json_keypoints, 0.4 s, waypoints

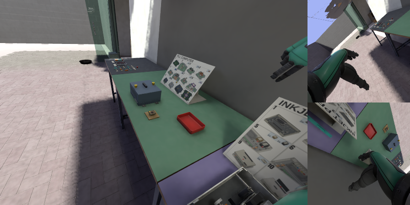R 381 -659 354, 37 -73 -57, 23 67 -71, 96, tips 15 -10 124, 23 105 125, 6 105 125, -10 40 66, -21 39 59. L 532 397 374, 34 1 -94, -94 -1 -34, 96, tips 15 12 123, 21 -106 124, 4 -106 125, -13 -107 122, -28 -104 102. Base. Camera 170 -28 440, 77 -30 -55, -32 -94 6
{"right": {"points": [336.9, -570.7, 422.1, 367.9, -697.5, 394.9, 394.7, -620.2, 312.6], "thumb": [15.2, -9.7, 123.6], "index": [23.5, 104.9, 124.6], "middle": [6.2, 105.2, 125.3], "ring": [-9.5, 39.9, 65.7], "little": [-21.1, 39.0, 59.2]}, "left": {"points": [491.6, 395.7, 486.7, 477.4, 396.0, 354.1, 586.6, 397.4, 393.2], "thumb": [15.1, 12.0, 123.1], "index": [21.1, -105.7, 124.2], "middle": [4.0, -106.2, 125.3], "ring": [-12.5, -106.9, 121.6], "little": [-28.1, -104.4, 102.2]}, "base": [0.0, 0.0, 0.000]}

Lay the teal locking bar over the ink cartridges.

{"right": {"points": [301.9, -629.8, 387.7, 325.8, -731.7, 315.7, 336.2, -663.1, 270.0], "thumb": [15.3, 11.3, 124.7], "index": [23.4, 84.7, 125.5], "middle": [6.2, 85.3, 125.3], "ring": [-9.6, 40.4, 65.4], "little": [-21.0, 39.6, 58.5]}, "left": {"points": [491.2, 393.4, 487.6, 477.2, 393.9, 355.1, 586.3, 395.2, 394.3]}, "base": [0.0, 0.1, 0.000]}
